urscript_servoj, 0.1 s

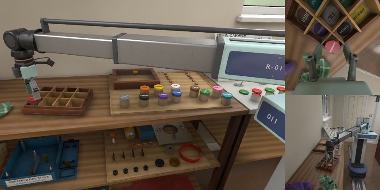R joints 31 88 264 270 0 -88 -62, 900 -515 81, 0 0 -100, -51 86 0, 62. Torso joints 675. Base. Camera 641 278 487, -23 -84 -49, -97 24 4
servoj([0.5441, 1.5342, 0.264, 0.270, -0.0017, -1.5316, -1.0844])
rq_move(90)
set_torso([0.675])
set_base([0.000, 0.000, 0.0000])

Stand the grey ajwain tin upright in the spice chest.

servoj([0.5596, 1.5658, 0.246, 0.252, -0.0016, -1.5643, -1.0999])
